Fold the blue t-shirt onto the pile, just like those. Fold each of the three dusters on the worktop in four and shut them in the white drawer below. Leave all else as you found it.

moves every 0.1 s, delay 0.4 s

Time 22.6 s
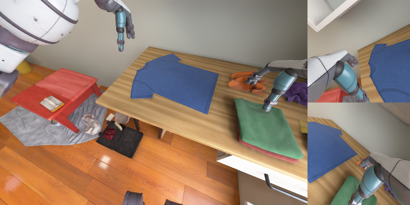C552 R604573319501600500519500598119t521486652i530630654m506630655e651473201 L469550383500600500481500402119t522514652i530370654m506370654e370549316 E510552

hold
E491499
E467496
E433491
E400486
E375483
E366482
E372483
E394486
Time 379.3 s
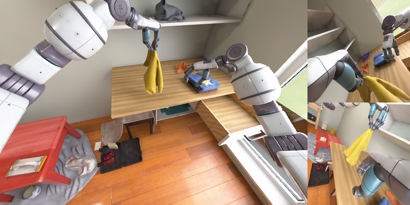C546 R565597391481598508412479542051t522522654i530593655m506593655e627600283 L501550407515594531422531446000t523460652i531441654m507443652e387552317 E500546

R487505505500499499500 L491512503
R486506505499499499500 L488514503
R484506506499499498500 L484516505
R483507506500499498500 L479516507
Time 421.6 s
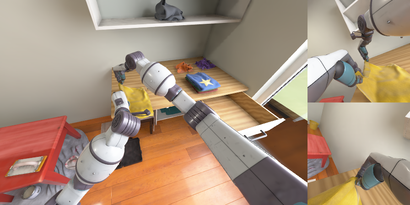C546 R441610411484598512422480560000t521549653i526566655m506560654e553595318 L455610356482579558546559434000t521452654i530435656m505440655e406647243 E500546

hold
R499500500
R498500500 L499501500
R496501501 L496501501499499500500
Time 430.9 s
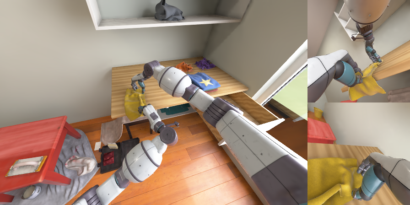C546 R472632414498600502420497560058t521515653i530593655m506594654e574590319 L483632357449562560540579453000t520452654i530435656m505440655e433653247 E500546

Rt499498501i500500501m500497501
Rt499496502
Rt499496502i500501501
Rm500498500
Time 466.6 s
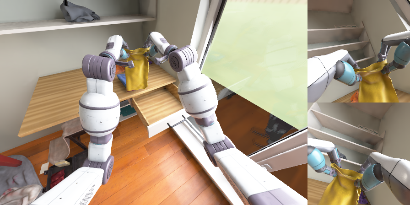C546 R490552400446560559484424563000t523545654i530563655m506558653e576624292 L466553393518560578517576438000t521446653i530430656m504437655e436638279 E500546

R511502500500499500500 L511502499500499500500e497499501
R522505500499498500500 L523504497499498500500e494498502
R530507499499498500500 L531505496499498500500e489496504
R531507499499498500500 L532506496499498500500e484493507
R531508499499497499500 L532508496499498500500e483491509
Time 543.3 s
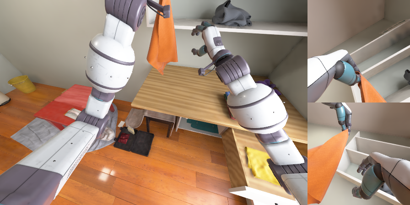C546 R555540397480535591492406534055t522520653i530596654m506596654e630613266 L511492395535526590491597476000t523450654i525432655m506444652e432600315 E500546

R516500498 L517500497 B503517499
R517500498 L517500498 B503517500
R516501498e513491489 L516500498500499500500e512498502 B502517500
R516500498 L514500497e511498502 B502516499
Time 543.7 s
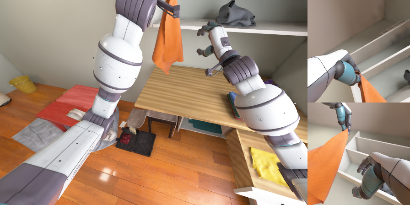C546 R562540396480535591492406534055t522520653i530596654m506596654e635611262 L518492394535526590491597476000t523450654i525432655m506444652e438600316 E500546

R515500498 L515500497e512499501 B502516499
R515500498 L515500498e513500500 B502515499
R513500499 L514500499 B502514500
R512500499 L512501499 B502513500
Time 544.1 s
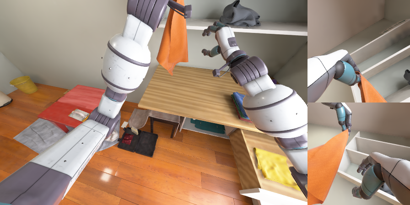C546 R568540395479535591492406534055t522520653i530596654m506596654e640608257 L524492393534526590491597476000t523450654i525432655m506444652e444600316 E500546

R511500499 L511500498 B502512500
R510500498 L510500498 B501510499
R509500498 L509500498 B501509499
R508500499 L508500498 B501508500
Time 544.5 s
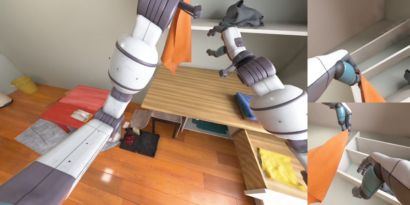C546 R574540394479535591492406534055t522520653i530596654m506596654e644605253 L530492392534526590491597476000t523450654i525432655m506444652e449600317 E500546

R506500500 L506499499 B501506500
R503501500 L503500501 B501504500
R503501500 L503500500 B500503500
hold
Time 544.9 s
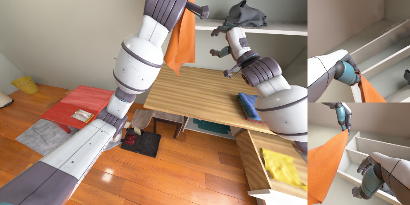C546 R578540393479535591492406534055t522520653i530596654m506596654e646603251 L534492391534526590491597476000t523450654i525432655m506444652e453600317 E500546

hold
R500499499
hold
hold
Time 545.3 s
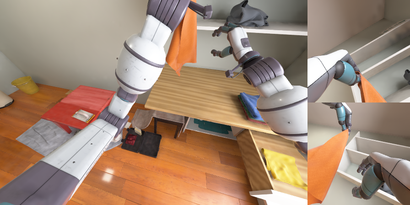C546 R580541393479535591492406534055t522520653i530596654m506596654e646603249 L535492391534526590491597476000t523450654i525432656m506444652e454599317 E500546

hold
hold
hold
hold
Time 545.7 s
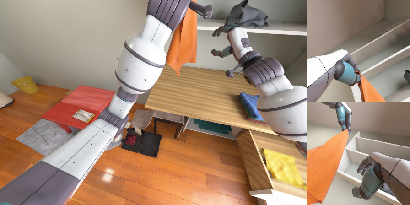C546 R580540393479535591492406534055t522520653i530596654m506596654e646602250 L535492391534526590491597476000t523450654i525432656m506444652e454599317 E500546

hold
hold
hold
hold
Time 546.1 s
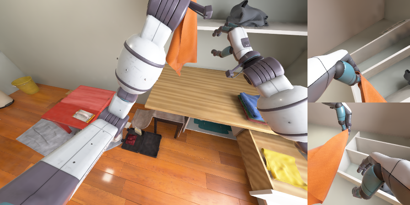C546 R580540393479535591492406534055t522520653i530596654m506596654e646602250 L535492391534526590491597476000t523450654i525432656m506444652e454599317 E500546

hold
hold
hold
hold
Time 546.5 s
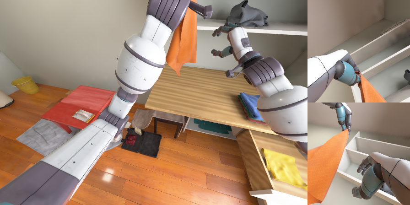C546 R580540393479535591492406534055t522520653i530596654m506596654e646602250 L535492391534526590491597476000t523450654i525432656m506444652e454599317 E500546

hold
hold
R495501490501498501500t500501500i500499500m500499500
R490502480503496502500t500502500
R486502472504494502500t500510499i500494499m500497499
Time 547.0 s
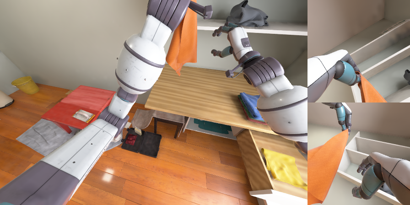C546 R580540393479535591492406534055t522520653i530596654m506596654e646602250 L535492391534526590491597476000t523450654i525432655m506444652e454599317 E500546

R485502470504493502500t500502500i500498500m500498500
R484503469505493502500t500507500i500495500m500497500
R483505468505493503500t500497501i500501501m500500501
R483505468505492503500
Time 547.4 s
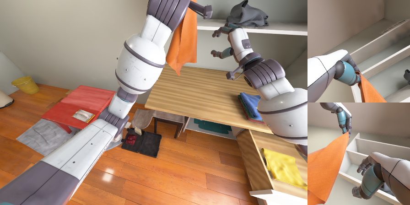C546 R577541389476533591492406532054t522521653i530595654m506595654e646605247 L535492391534526590491597476000t523450654i525432655m506444652e454599316 E500546

R482505468506491503500
R482506470506491503500t500498500
R483507473506490503500
R484506479506490503500
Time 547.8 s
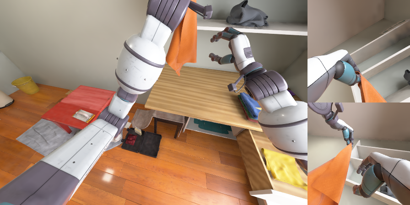C546 R570542376467526591493404525044t522527653i530591654m506593654e644611238 L535492391534526590491597476000t523450654i525432655m506444652e454599317 E500546

R485507485507491504500
R486509493507494505500
R487510499507498505500
R487509502508503505500
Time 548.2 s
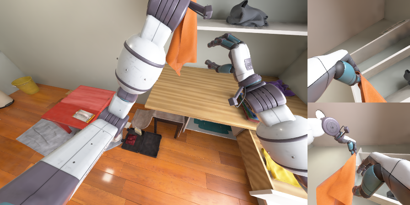C546 R562544364455517587494402516050t522523653i530593655m506593655e640618228 L535492391534526590491597476000t523450654i525432655m506444652e454599317 E500546

R487509502508507506500
R486511502508509507500
R486511503508510507500
R486512504508510507500
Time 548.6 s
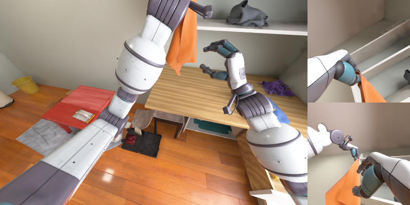C546 R556546360447506585499400506050t522523653i530593655m506593655e631627226 L535492391534526590491597476000t523450654i525432656m506444653e454599317 E500546

R487513504508509507500
R487514504508509507500
R488513505508509507500
R488513506508509507500
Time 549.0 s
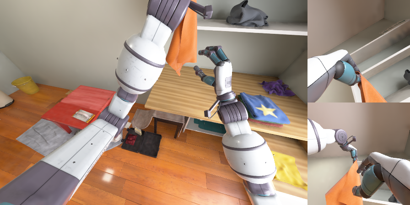C546 R551550361457491590508400494050t522523653i530593655m506593655e603646226 L535492391534526590491597476000t523450654i525432656m506444652e454599317 E500546

R489513506507509506500
R489513506507508506500
R489513507507508506500e447498502
R490513507507508506500e457496504
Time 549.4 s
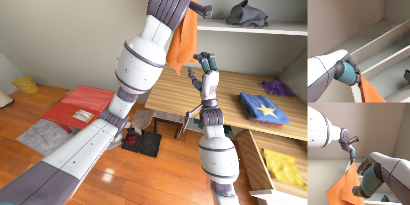C546 R547554363471477593516403480050t522523653i530593655m506593655e569656225 L535492391534526590491597476000t523450654i525432656m506444652e454599317 E500546

R490513508506508506500e466496505
R491512508506507505500e474496506
R492512508506507505500e480496508
R493511508505507505500e483495509
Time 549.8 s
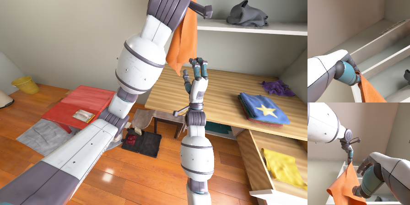C546 R543559365485464592521408468050t522523653i530593655m506593655e543657226 L535492391534526590491597476000t523450654i525432656m506444652e454599317 E500546

R494511508505506504500e484495509
R494509508505505504500e486495510
R495509507504505503500e490497509
R497505504502503502500e494498505
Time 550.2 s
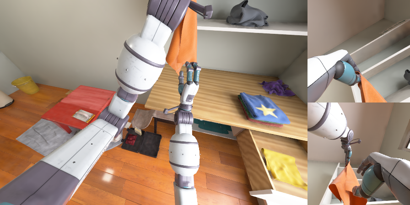C546 R539564368498455589524413457050t522523653i530593655m506593655e531655228 L535492391534526590491597476000t523450654i525432656m506444652e454599317 E500546

Re498499502
R500499500
hold
hold
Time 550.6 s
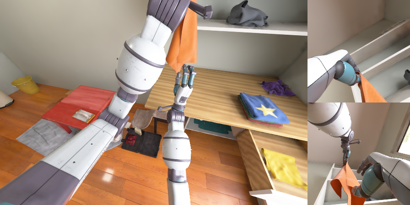C546 R538568371508449586525418449050t522523653i530593655m506593655e526653232 L535492391534526590491597476000t523450654i525432656m506444652e454599317 E500546

hold
hold
hold
hold
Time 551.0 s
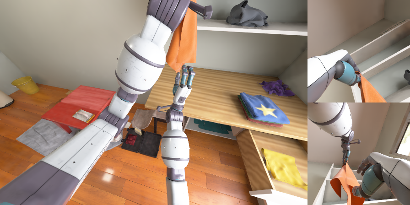C546 R537568372509449585525418448050t522523653i530593655m506593655e525653233 L535492391534526590491597476000t524450654i525432655m506444652e454600317 E500546

hold
hold
hold
hold
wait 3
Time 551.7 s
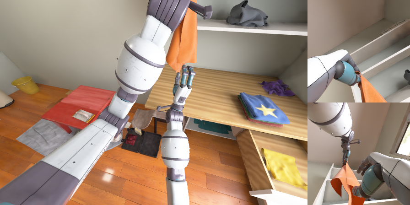C546 R537568372509449585525418448050t522523653i530593655m506593655e525653233 L535492391534526590491597476000t524450654i525432655m506444652e454600317 E500546

hold
hold
hold
hold
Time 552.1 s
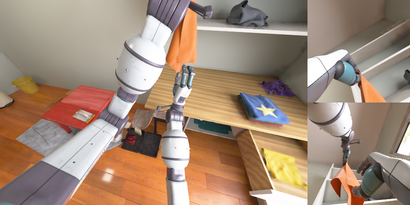C546 R537568372509449585525418448050t522523653i530593655m506593655e525653233 L535492391534526590491597476000t524450654i525432655m506444652e454600317 E500546

hold
hold
hold
hold
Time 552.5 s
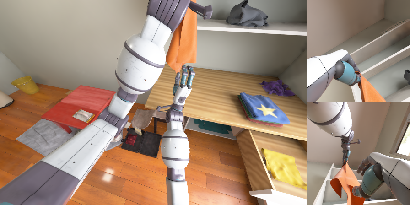C546 R537568372509449585525418448050t522523653i530593655m506593655e525653233 L535492391534526590491597476000t524450654i525432655m506444652e454600317 E500546

hold
hold
hold
hold
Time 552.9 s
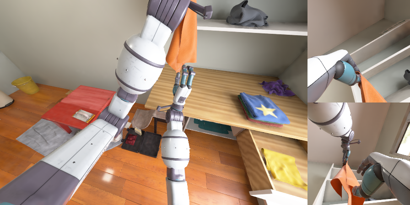C546 R537568372509449585525418448050t522523653i530593655m506593655e525653233 L535492391534526590491597476000t524450654i525432655m506444652e454600317 E500546

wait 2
R501500505e504501505
R502499511e510501510
R502497514e516501514
R503496515e519500515
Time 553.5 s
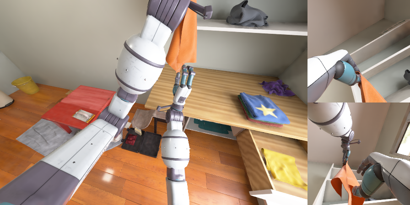C546 R537568372509449585525418448050t522523653i530593655m506593655e525653233 L535492391534526590491597476000t524450654i525432655m506444652e454600317 E500546

R503495515e521500516
R502493514e520500516
R502492512499500500500e516499514
R502491511e512498512
